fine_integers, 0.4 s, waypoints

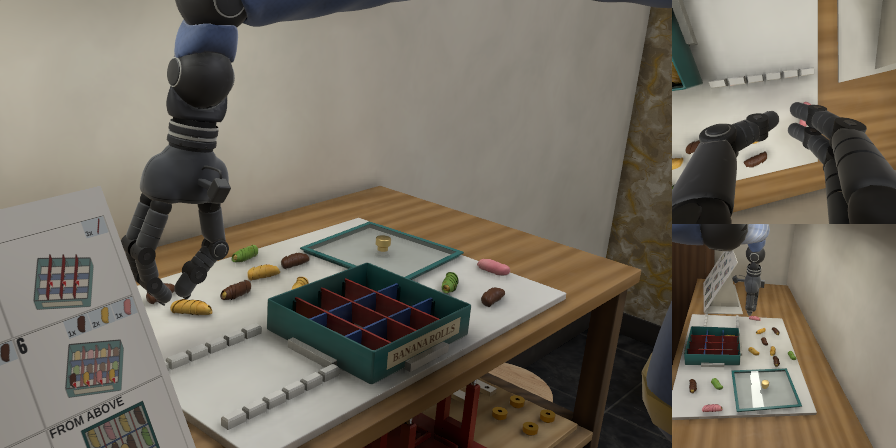R 764 153 95, 1 17 -99, 18 97 17, 12, tips 0 -18 176, 15 17 178, -15 17 178. Base. Camera -30 718 533, 63 -69 -34, -72 -69 5
76382,15250,9523,-2805,-31150,-2674,1236,0,-1809,17629,1517,1700,17830,-1517,1653,17801,0,0,0

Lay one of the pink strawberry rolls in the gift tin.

79783,20678,8646,-3973,-31290,-2108,1194,0,-1836,17626,1517,1672,17818,-1517,1619,17788,-2,-4,-2
